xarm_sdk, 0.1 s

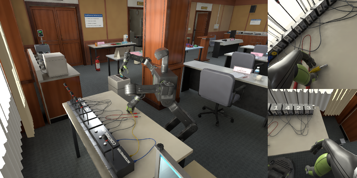R 383 -341 1078, -34 36 -87, 93 0 -37, 44, tips 15 17 124, 24 76 125, 7 77 125, -10 41 66, -21 39 60. L 344 57 817, 1 -3 -100, -93 -37 0, 21, tips 15 -29 124, 23 -65 125, 6 -65 125, -10 -40 66, -22 -39 60. Base. Camera 412 1372 1642, -7 -91 -40, -100 8 0
right.set_servo_cartesian([383.1, -341.3, 1078.1, -157.0, -19.6, 81.7])
right.set_gripper_position(393)
right.move_thumb(15.0, 17.2, 124.2)
right.move_index(23.5, 76.4, 125.5)
right.move_middle(6.5, 76.7, 125.2)
right.move_ring(-9.5, 40.6, 65.9)
right.move_little(-21.3, 39.3, 59.5)
left.set_servo_cartesian([344.0, 57.3, 817.4, -179.9, -2.0, -68.4])
left.set_gripper_position(189)
left.move_thumb(15.2, -28.9, 124.0)
left.move_index(23.5, -65.1, 125.2)
left.move_middle(6.3, -65.4, 125.0)
left.move_ring(-10.0, -40.2, 66.1)
left.move_little(-21.8, -39.2, 59.6)
base.move(0.0, 0.0, 0.0)

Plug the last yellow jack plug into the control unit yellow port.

right.set_servo_cartesian([382.9, -341.4, 1078.2, -157.1, -19.5, 81.7])
right.set_gripper_position(396)
right.move_thumb(15.0, 16.6, 123.9)
right.move_middle(6.1, 77.2, 125.1)
right.move_ring(-9.5, 40.6, 66.1)
right.move_little(-21.1, 39.3, 59.5)
left.set_servo_cartesian([344.2, 57.2, 814.5, -179.9, -2.0, -68.5])
left.set_gripper_position(197)
left.move_thumb(15.3, -28.2, 124.2)
left.move_index(23.2, -65.3, 125.3)
left.move_middle(6.2, -65.8, 125.1)
left.move_ring(-10.0, -40.2, 66.2)
left.move_little(-21.6, -39.2, 59.8)
base.move(0.2, 0.0, 0.0)
